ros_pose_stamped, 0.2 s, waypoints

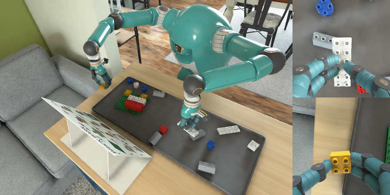R 655 -120 73, 1 0 -100, -41 91 0, 25, tips 0 -22 145, 12 20 146, -12 21 145. L 523 395 90, -1 1 -100, 100 -3 -1, 7, tips 0 12 146, 12 -12 147, -12 -12 147. Base. Camera 921 679 775, -39 -57 -72, -77 63 -8
right_pose: {position: {x: 0.6550, y: -0.1198, z: 0.0730}, orientation: {x: -0.212, y: 0.977, z: 0.000, w: 0.003}}
right_gripper: {position: 0.0249}
right_thumb: {thumb_x: 0.0000, thumb_y: -0.0217, thumb_z: 0.1450}
right_index: {index_x: 0.0115, index_y: 0.0200, index_z: 0.1457}
right_middle: {middle_x: -0.0115, middle_y: 0.0206, middle_z: 0.1452}
left_pose: {position: {x: 0.5231, y: 0.3947, z: 0.0899}, orientation: {x: -0.719, y: -0.695, z: -0.002, w: 0.006}}
left_gripper: {position: 0.0067}
left_thumb: {thumb_x: 0.0000, thumb_y: 0.0121, thumb_z: 0.1460}
left_index: {index_x: 0.0115, index_y: -0.0119, index_z: 0.1470}
left_middle: {middle_x: -0.0115, middle_y: -0.0116, middle_z: 0.1474}
base: {forward: 0.0000, left: 0.0000, turn_left: 0.000}

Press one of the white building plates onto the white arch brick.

right_gripper: {position: 0.0102}
right_thumb: {thumb_x: 0.0000, thumb_y: 0.0088, thumb_z: 0.1307}
right_index: {index_x: 0.0115, index_y: -0.0067, index_z: 0.1330}
right_middle: {middle_x: -0.0115, middle_y: -0.0035, middle_z: 0.1352}
left_pose: {position: {x: 0.5386, y: 0.3371, z: 0.0968}, orientation: {x: -0.685, y: -0.729, z: 0.000, w: 0.001}}
left_gripper: {position: 0.0000}
left_thumb: {thumb_x: 0.0000, thumb_y: -0.0006, thumb_z: 0.1402}
left_index: {index_x: 0.0115, index_y: -0.0021, index_z: 0.1430}
left_middle: {middle_x: -0.0115, middle_y: -0.0001, middle_z: 0.1427}
base: {forward: 0.0001, left: -0.0001, turn_left: 0.000}
